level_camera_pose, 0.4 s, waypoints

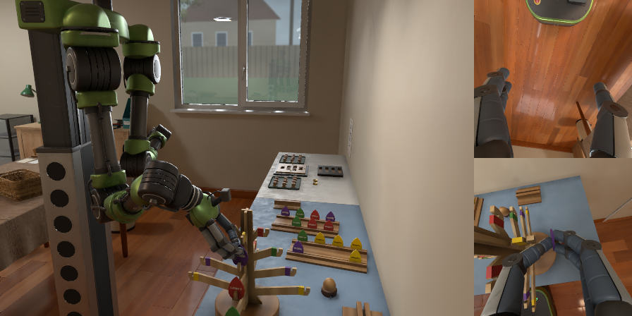R -4 399 739, 62 76 -19, -30 1 -95, 0, tips 0 -7 144, 12 6 146, -12 7 146. L -427 518 1650, 0 100 0, -100 0 4, 126, tips 0 75 145, 12 -74 147, -12 -74 147. Base. Camera 1404, 0 24 97, 100 0 0
R499600435562576481470501405000t500500500i500500500m500500500 L393629663500600500400500504126t500500500i500500500m500500500 B500500500

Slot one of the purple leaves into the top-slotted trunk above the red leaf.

R499603435562576479470498405000t500528481i500473484m500474485
